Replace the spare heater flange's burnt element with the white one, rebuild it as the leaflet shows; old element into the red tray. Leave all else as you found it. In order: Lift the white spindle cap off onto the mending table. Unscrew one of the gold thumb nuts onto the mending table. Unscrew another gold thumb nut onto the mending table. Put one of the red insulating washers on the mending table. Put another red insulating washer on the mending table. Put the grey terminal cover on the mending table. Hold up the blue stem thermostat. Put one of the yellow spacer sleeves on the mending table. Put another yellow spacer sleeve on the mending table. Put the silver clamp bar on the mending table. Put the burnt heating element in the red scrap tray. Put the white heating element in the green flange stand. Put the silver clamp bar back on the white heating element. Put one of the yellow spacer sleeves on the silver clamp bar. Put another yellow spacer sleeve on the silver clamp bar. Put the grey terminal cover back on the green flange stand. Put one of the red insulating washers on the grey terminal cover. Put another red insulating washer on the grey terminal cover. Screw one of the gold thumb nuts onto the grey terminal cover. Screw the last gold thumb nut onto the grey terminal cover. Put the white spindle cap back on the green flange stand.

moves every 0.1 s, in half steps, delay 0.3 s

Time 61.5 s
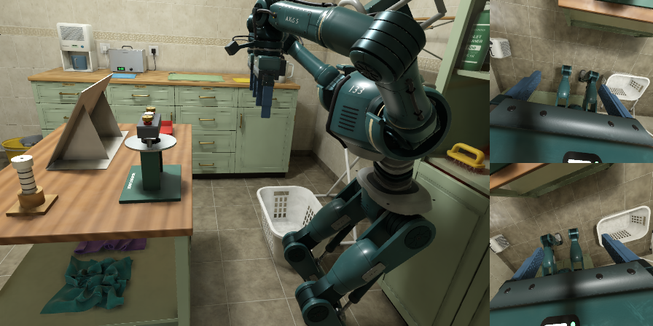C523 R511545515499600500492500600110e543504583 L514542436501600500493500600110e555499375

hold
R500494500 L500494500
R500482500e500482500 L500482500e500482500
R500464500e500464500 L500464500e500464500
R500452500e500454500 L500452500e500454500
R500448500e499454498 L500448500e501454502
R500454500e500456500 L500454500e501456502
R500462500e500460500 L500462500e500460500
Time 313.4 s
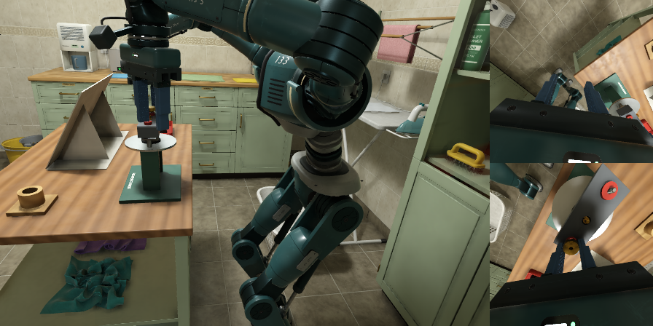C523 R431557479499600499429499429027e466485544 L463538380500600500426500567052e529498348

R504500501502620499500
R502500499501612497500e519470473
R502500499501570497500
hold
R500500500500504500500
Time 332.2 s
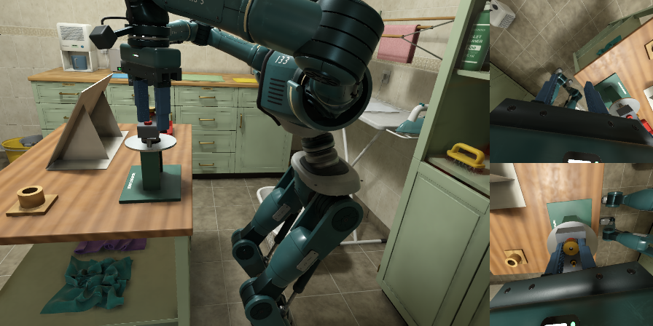C523 R432557478500600499599500511027e460499548 L463538380500600500426500567052e529498348

R499500504502620499500
R499500504502620499500e510476493
R499500504504622499500
R501500504504620499500
R501500504502620499500
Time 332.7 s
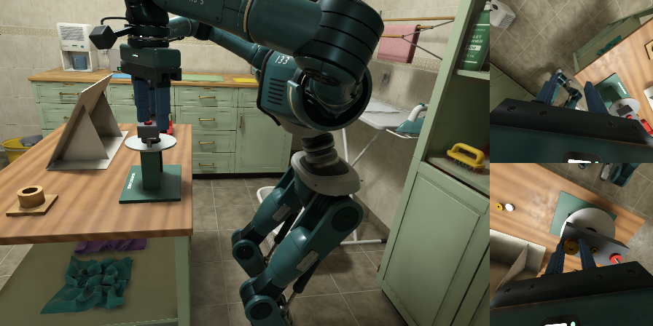C523 R431557479500600499553499415027e463493547 L463538380500600500426500567052e529498348

R501500504503620501500
R501500504503618501500e513470488
R503500503502620499500
R503500503502620499500
R503500501502620499500
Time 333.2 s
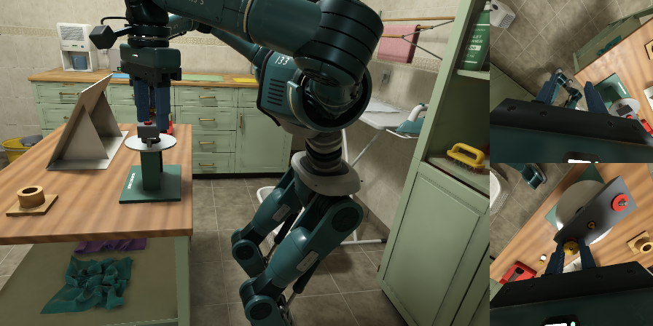C523 R431558479499600499447499415027e465486545 L463538380500600500426500567052e529498348

R503500501502622499500e518468477
R504500501501620497500
R502500499502614499500e521466472
R502500499500572500500
hold
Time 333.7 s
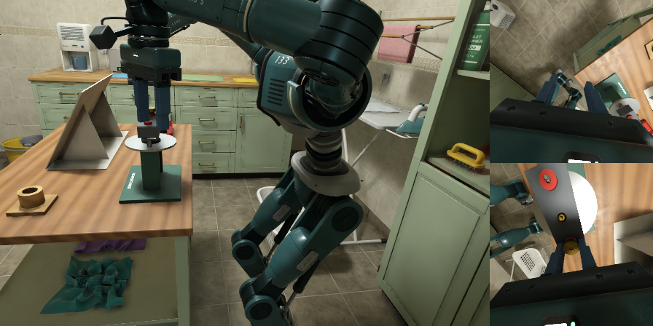C523 R432558480500600500401500511027e470479540 L463538380500600500426500567052e529498348

hold
hold
R500500500500500500514
hold
hold
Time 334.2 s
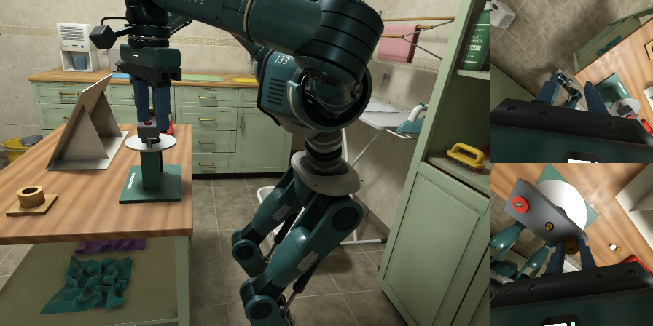C523 R432558479500600500409500541027e471476538 L463538380500600500426500567052e529498348

hold
hold
hold
R500500500500500500494
hold
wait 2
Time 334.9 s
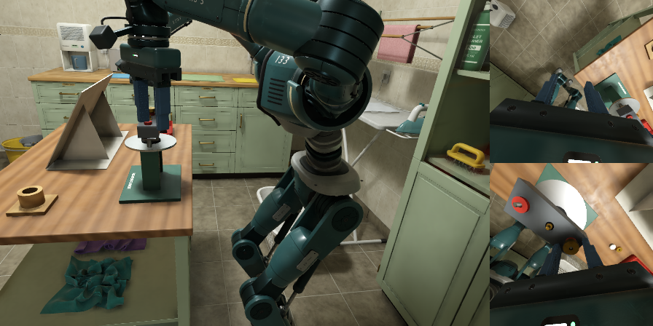C523 R432558479500600500409500541039e471476538 L463538380500600500426500567052e529498348

R500500500499474498500
R500500500499428498500
R498500501500396500500
R498500501498386501500
R498500501498382501500
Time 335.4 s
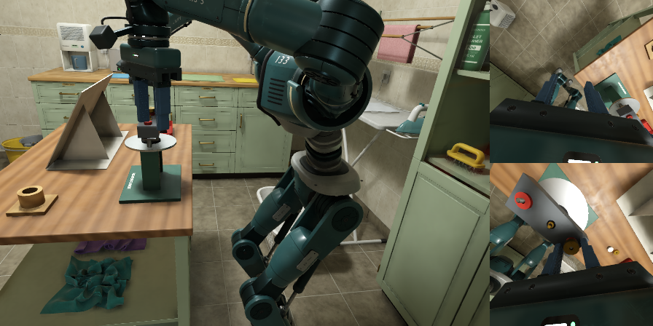C523 R432558479500600500401500517035e470478539 L463538380500600500426500567052e529498348

R498500501500382500500e487524512
R499500498500384500500
R499500498498384501500
R500502500498412501465
R500502500500456500500
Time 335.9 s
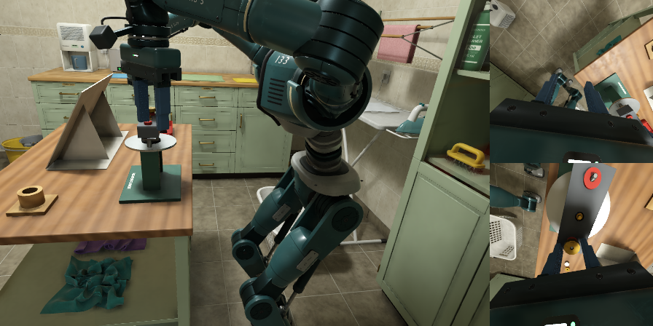C523 R432557479500600500439500421035e466485544 L463538380500600500426500567052e529498348

hold
hold
R501500502500526500500
R503500503502572499500
R503500503502608499500e515472487
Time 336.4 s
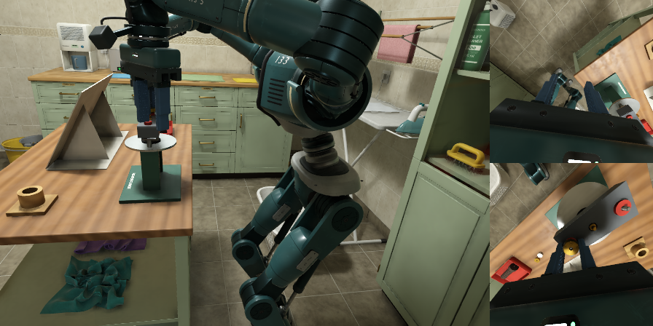C523 R431558479500600500476500403027e464488545 L463538380500600500426500567052e529498348

R501500504502620499500
R501500504502620499500
R503500503502624499500
R504500501502622499500
R504500499502620499500e521466472
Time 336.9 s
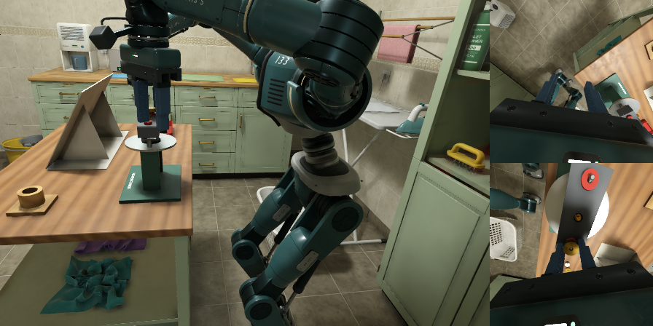C523 R432558479500600500410500457028e467482542 L463538380500600500426500567052e529498348

R502500499502594499500
R503500501500548500500
R500500500499514498500
hold
hold
